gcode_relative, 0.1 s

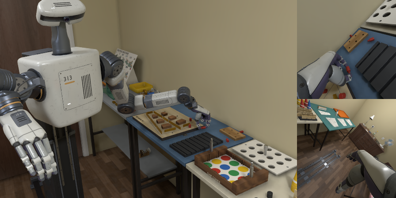R 445 -368 369, 0 0 -100, 100 0 0, 96, tips 15 -12 123, 21 106 124, 4 106 125, -13 107 122, -28 104 102. L 310 654 35, 0 0 -100, -56 -83 0, 13, tips 15 -28 123, 15 -67 125, 6 -44 66, -10 -41 60, -21 -41 54. Base. Camera 1076 -665 751, -62 71 -34, 76 65 -5

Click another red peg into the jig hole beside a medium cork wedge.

T2 G91 G1 X-20.5 Y6.9 Z8.4 A-0.2 B0.1 C-5.3 S0.0
